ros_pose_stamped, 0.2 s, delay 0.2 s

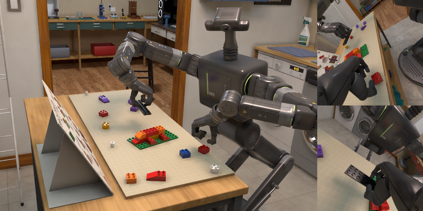R 439 -113 110, -1 0 -100, -97 25 1, 8, tips 18 30 107, 18 62 108, 6 45 63, -10 43 56, -22 41 51. L 351 191 56, 0 0 -100, -14 99 0, 14, tips 17 -26 107, 17 -67 108, 7 -43 74, -10 -40 66, -21 -39 60. Base. Camera 1183 1042 642, -55 -76 -35, -82 57 4
right_pose: {position: {x: 0.4389, y: -0.1126, z: 0.1097}, orientation: {x: 0.611, y: -0.791, z: -0.001, w: 0.005}}
right_gripper: {position: 0.0079}
right_thumb: {thumb_x: 0.0175, thumb_y: 0.0304, thumb_z: 0.1070}
right_index: {index_x: 0.0182, index_y: 0.0619, index_z: 0.1080}
right_middle: {middle_x: 0.0064, middle_y: 0.0447, middle_z: 0.0631}
right_ring: {ring_x: -0.0099, ring_y: 0.0425, ring_z: 0.0561}
right_little: {little_x: -0.0220, little_y: 0.0414, little_z: 0.0511}
left_pose: {position: {x: 0.3508, y: 0.1910, z: 0.0555}, orientation: {x: -0.069, y: 0.998, z: -0.002, w: 0.001}}
left_gripper: {position: 0.0139}
left_thumb: {thumb_x: 0.0173, thumb_y: -0.0264, thumb_z: 0.1066}
left_index: {index_x: 0.0172, index_y: -0.0675, index_z: 0.1075}
left_middle: {middle_x: 0.0066, middle_y: -0.0431, middle_z: 0.0744}
left_ring: {ring_x: -0.0099, ring_y: -0.0404, ring_z: 0.0660}
left_little: {little_x: -0.0211, little_y: -0.0395, little_z: 0.0598}
base: {forward: 0.0000, left: 0.0000, turn_left: 0.000}

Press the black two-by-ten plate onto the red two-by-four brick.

right_pose: {position: {x: 0.4656, y: -0.0147, z: 0.0983}, orientation: {x: 0.702, y: -0.712, z: -0.002, w: 0.002}}
right_gripper: {position: 0.0000}
right_thumb: {thumb_x: 0.0176, thumb_y: 0.0340, thumb_z: 0.1053}
right_index: {index_x: 0.0193, index_y: 0.0564, index_z: 0.1055}
right_middle: {middle_x: 0.0064, middle_y: 0.0447, middle_z: 0.0641}
right_ring: {ring_x: -0.0099, ring_y: 0.0425, ring_z: 0.0571}
right_little: {little_x: -0.0214, little_y: 0.0414, little_z: 0.0514}
left_pose: {position: {x: 0.3508, y: 0.1913, z: 0.0552}, orientation: {x: -0.069, y: 0.998, z: -0.003, w: 0.001}}
left_gripper: {position: 0.0142}
left_thumb: {thumb_x: 0.0172, thumb_y: -0.0258, thumb_z: 0.1068}
left_index: {index_x: 0.0170, index_y: -0.0675, index_z: 0.1076}
left_middle: {middle_x: 0.0066, middle_y: -0.0432, middle_z: 0.0737}
left_ring: {ring_x: -0.0100, ring_y: -0.0403, ring_z: 0.0654}
left_little: {little_x: -0.0217, little_y: -0.0395, little_z: 0.0591}
